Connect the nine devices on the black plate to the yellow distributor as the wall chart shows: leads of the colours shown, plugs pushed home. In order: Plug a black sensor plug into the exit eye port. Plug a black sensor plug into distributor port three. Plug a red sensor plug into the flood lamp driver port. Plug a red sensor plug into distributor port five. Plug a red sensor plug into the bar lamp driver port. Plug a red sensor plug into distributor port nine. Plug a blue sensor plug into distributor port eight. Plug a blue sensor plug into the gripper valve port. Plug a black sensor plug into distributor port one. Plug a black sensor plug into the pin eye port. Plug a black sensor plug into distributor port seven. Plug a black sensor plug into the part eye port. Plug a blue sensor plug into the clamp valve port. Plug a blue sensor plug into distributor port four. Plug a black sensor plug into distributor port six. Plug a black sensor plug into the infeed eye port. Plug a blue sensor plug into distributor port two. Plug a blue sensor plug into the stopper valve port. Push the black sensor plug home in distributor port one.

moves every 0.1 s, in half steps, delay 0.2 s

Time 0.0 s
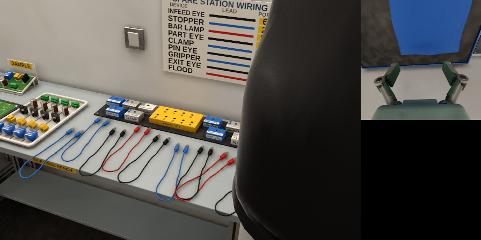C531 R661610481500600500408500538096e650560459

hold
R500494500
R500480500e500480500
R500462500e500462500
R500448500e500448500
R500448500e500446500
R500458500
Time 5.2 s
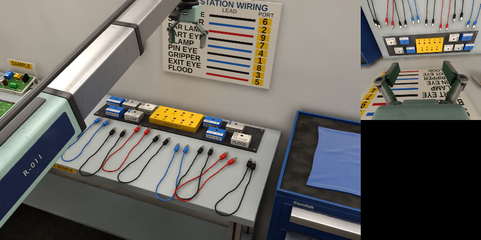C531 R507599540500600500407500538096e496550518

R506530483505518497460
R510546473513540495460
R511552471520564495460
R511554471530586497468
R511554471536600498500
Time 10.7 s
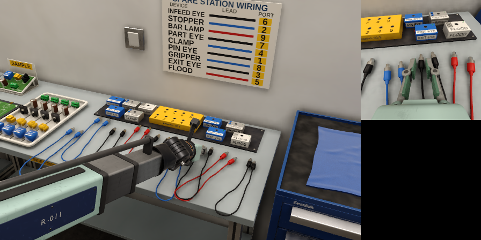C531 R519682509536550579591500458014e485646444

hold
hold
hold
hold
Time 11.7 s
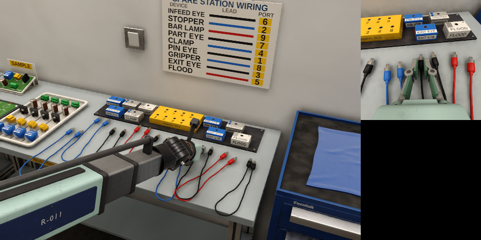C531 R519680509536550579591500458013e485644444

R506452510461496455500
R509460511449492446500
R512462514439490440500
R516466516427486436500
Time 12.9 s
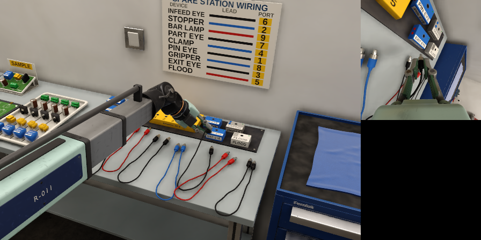C531 R524665517564573524563432537013e478621484

R517496543403448520500
R517500546412446527500
R518502547424448532500
R521508553446460526500
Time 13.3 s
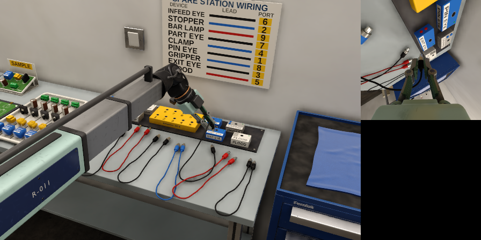C531 R528664524558581498549467581013e485616505

R524512555467474519500
R519512546
R514510533
hold
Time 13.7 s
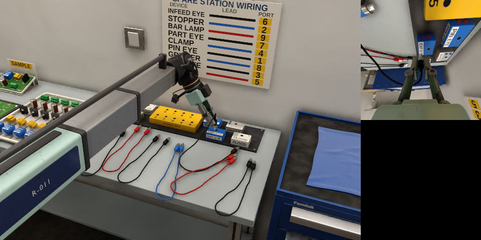C531 R531665532549586484532499595013e493615520

hold
hold
hold
hold
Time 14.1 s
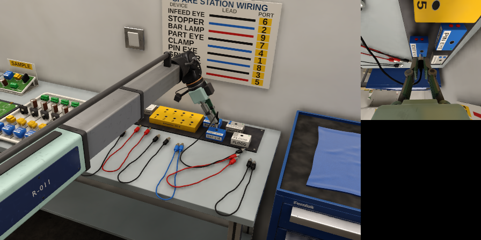C531 R532666535548586483531501595013e494616522

hold
R502502503
R505504504
R504510502
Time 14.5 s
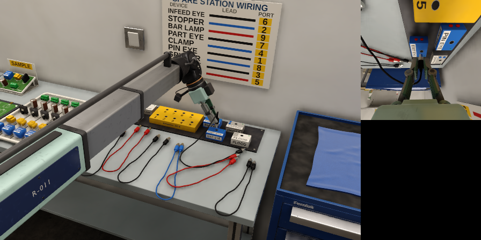C531 R532666535548586484531501595013e495616522

R503512501
R500514500
R500516500
R500518500
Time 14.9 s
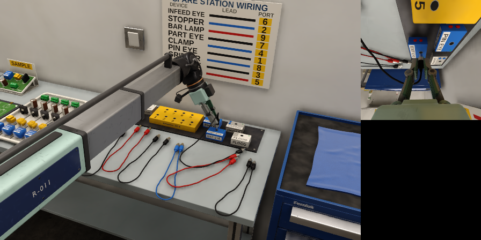C531 R533668536548586484531501595013e495618522

R500522500
R500524500
R500528500
R500528500
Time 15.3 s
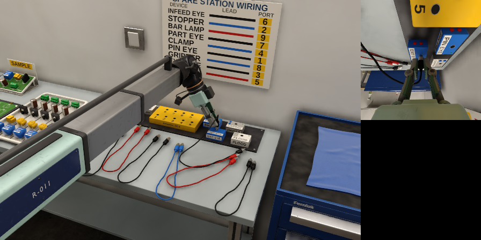C531 R533670536548586484531500595013e495620522

R501526502
R501526502
R500516500
R500510500
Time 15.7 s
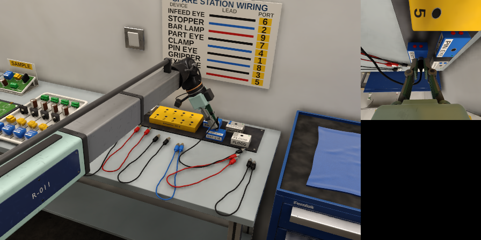C531 R533672536549586484531500595013e495622523

R500502500
R500496500
R500494500
R500492500
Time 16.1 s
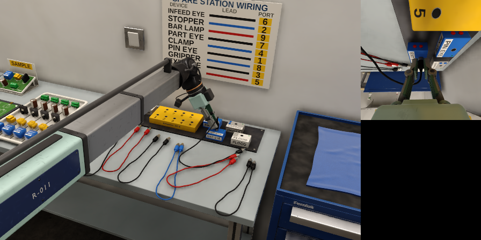C531 R533672536549586483531501595013e495621522

R500494500
R500500500
R500504500
R498506501
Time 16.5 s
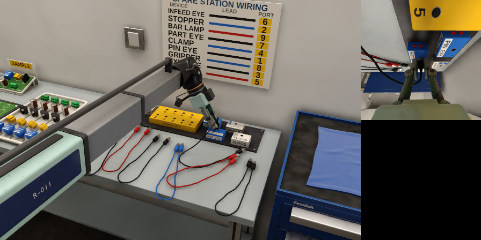C531 R533672536548586484531501595013e495621522

hold
hold
R500506500501500502514
hold
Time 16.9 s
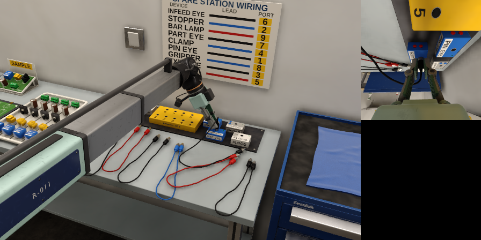C531 R533672536548586484531501595013e495621522

hold
hold
hold
hold
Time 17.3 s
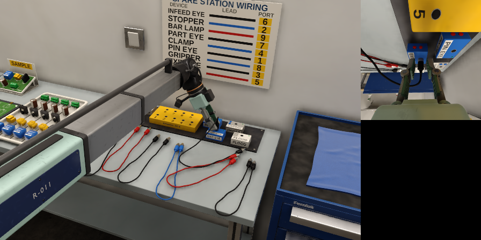C531 R533672536548586484531500595027e495622522

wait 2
R495482503
R490460503
R486426499
R486402492496494500500
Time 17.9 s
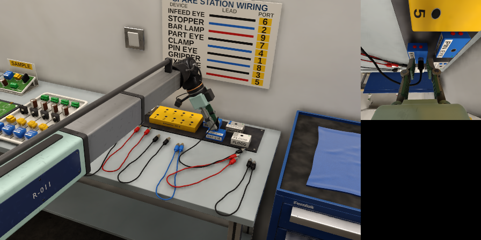C531 R532670536548586484531500595027e495620522

R498406480484468500500
R512428468469438499500
R521456465460414498500
R524476466451402495500
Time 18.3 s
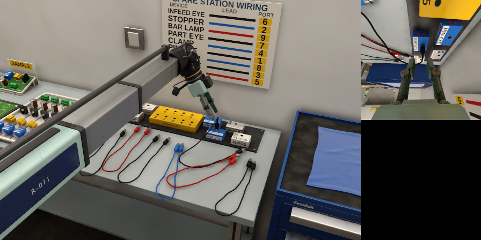C531 R531656534550585485518507598027e493608519

R525488467449398495500
R526494469445396492500
R526498469442396491500
R526500469441398490500
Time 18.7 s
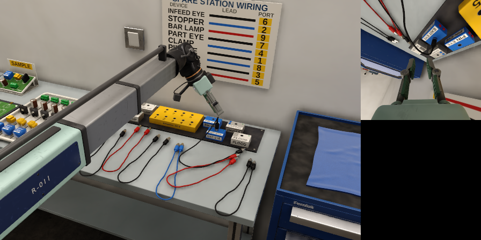C531 R535653528558581492466533588027e491607510

R524502470441398485500
R524502470440400483500
R524502470439400482500
R527502471439402477500
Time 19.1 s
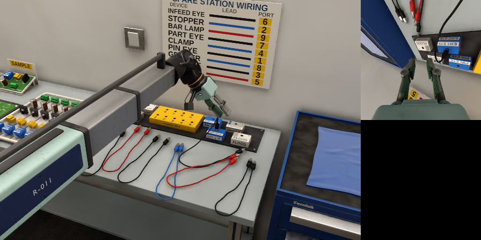C531 R539653523565576502431559542027e491610500

R527504471438402475500
R524504470439404473500
R524506470437404469500
R524508470437406467500
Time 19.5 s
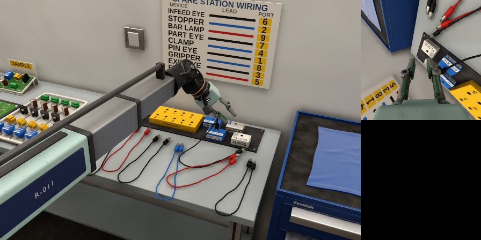C531 R544654519570570514432571481027e492613489

R524510470437406462500
R524512473436408460500
R522514474436410456500
R522518474437412453500
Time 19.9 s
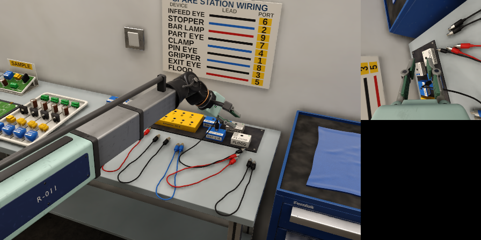C531 R547655514572564528470565430027e494618477

R518524476439412449500
R517526477440414447500
R514530480444418446500
R513534483450426448500
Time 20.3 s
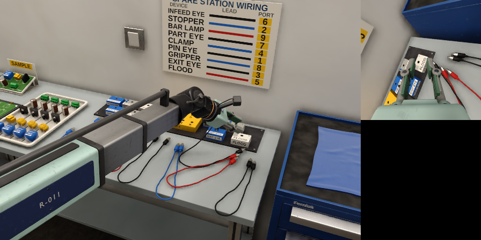C531 R551659510571557542524537410027e496624466

R509542488459442456500
R507548492471458466500
R504542495484474479500
R501534497
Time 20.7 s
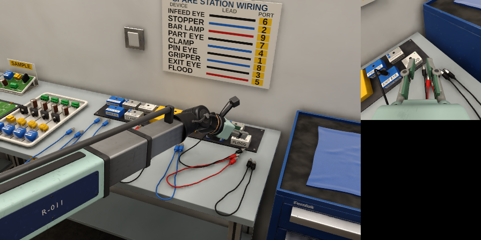C531 R552665508567551554560505420027e499632458

hold
R500510500
hold
hold
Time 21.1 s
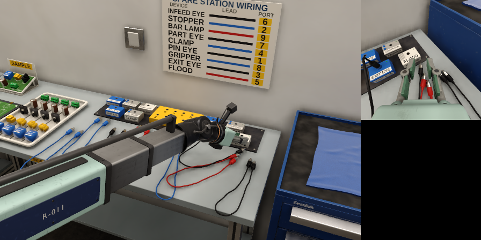C531 R552669508566550556564500423027e500636456

hold
R500512500498502501500
R500524500498504501500
R500536500498508501500
R500544500498508501500
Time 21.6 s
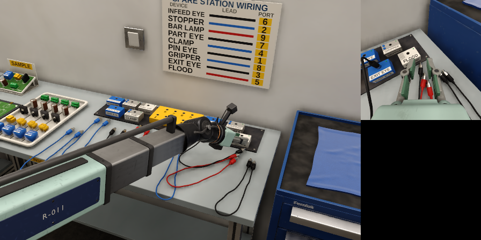C531 R553670508567550556564500423027e500637457

R500548500500508500500
R500548500500506500500
R500542500
R500530500
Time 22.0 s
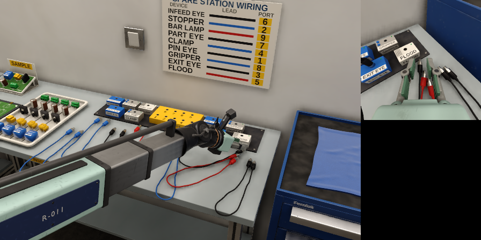C531 R553677508569550552561500421027e499643458

R500518500
hold
hold
hold
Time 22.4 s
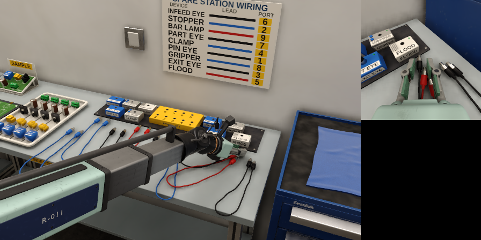C531 R553681508569550552560500420027e499647459

R500500500500500500472
hold
hold
hold
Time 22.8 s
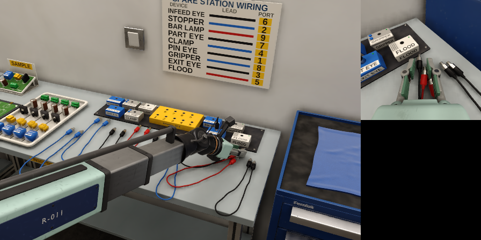C531 R553682508569550552560500420027e499647459

hold
hold
hold
hold
